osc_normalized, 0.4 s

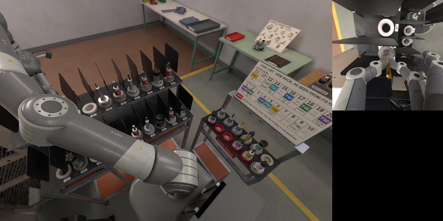R 690 228 1421, -1 -2 -100, -99 16 1, 3, tips 0 -14 175, 30 94 177, 0 12 177, -30 96 176. Base. Head -40 52. Camera 0 107 1842, 47 -40 -79, -64 -77 0

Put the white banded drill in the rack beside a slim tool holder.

[0.046, -0.005, -0.382, 0.000, 0.000, 0.000, 1.00, 0.000, 0.000, 0.000, 0.000, 0.000, 0.000, 0.000, 0.000, 0.000, 0.000, 0.000, 0.000, 0.000, 0.000, 0.000, 0.000, 0.000]
